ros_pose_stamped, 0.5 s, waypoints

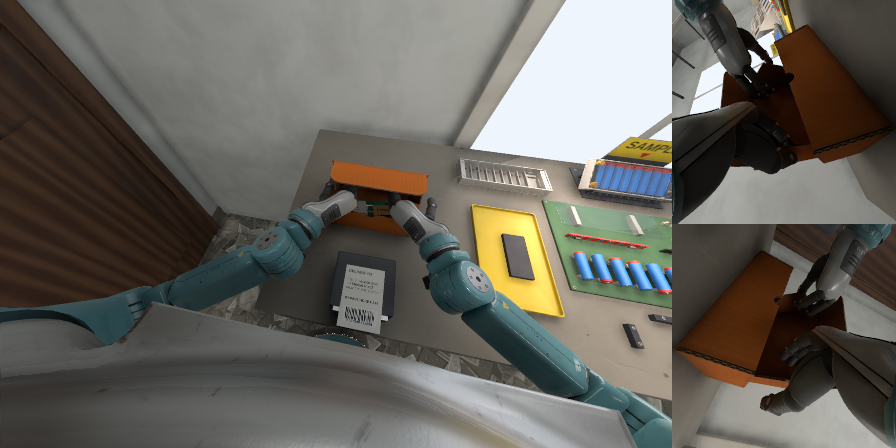R 488 -94 911, 95 -20 -25, 26 94 24, 62, tips 15 8 125, 21 85 125, 4 85 125. L 488 80 911, 94 21 -25, -27 93 -24, 1, tips 15 -37 124, 21 -52 124, 4 -54 125. Base. Camera 150 14 1304, 50 10 -86, 20 -98 0
right_pose: {position: {x: 0.4878, y: -0.0945, z: 0.9109}, orientation: {x: 0.177, y: 0.771, z: 0.013, w: 0.612}}
right_gripper: {position: 0.0624}
right_thumb: {thumb_x: 0.0146, thumb_y: 0.0077, thumb_z: 0.1246}
right_index: {index_x: 0.0210, index_y: 0.0848, index_z: 0.1255}
right_middle: {middle_x: 0.0042, middle_y: 0.0853, middle_z: 0.1249}
left_pose: {position: {x: 0.4875, y: 0.0801, z: 0.9106}, orientation: {x: -0.185, y: 0.769, z: -0.010, w: 0.612}}
left_gripper: {position: 0.0012}
left_thumb: {thumb_x: 0.0149, thumb_y: -0.0370, thumb_z: 0.1241}
left_index: {index_x: 0.0211, index_y: -0.0523, index_z: 0.1238}
left_middle: {middle_x: 0.0036, middle_y: -0.0542, middle_z: 0.1254}
base: {forward: 0.0000, left: 0.0000, turn_left: 0.000}

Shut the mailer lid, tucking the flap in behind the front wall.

right_pose: {position: {x: 0.4526, y: -0.0959, z: 0.9125}, orientation: {x: 0.181, y: 0.770, z: 0.010, w: 0.612}}
right_gripper: {position: 0.0627}
right_thumb: {thumb_x: 0.0147, thumb_y: 0.0079, thumb_z: 0.1247}
right_index: {index_x: 0.0206, index_y: 0.0848, index_z: 0.1253}
right_middle: {middle_x: 0.0042, middle_y: 0.0855, middle_z: 0.1249}
left_pose: {position: {x: 0.4880, y: 0.0800, z: 0.9100}, orientation: {x: -0.185, y: 0.769, z: -0.010, w: 0.612}}
left_gripper: {position: 0.0000}
left_thumb: {thumb_x: 0.0170, thumb_y: -0.0470, thumb_z: 0.1210}
left_index: {index_x: 0.0201, index_y: -0.0483, index_z: 0.1228}
left_middle: {middle_x: 0.0038, middle_y: -0.0504, middle_z: 0.1239}
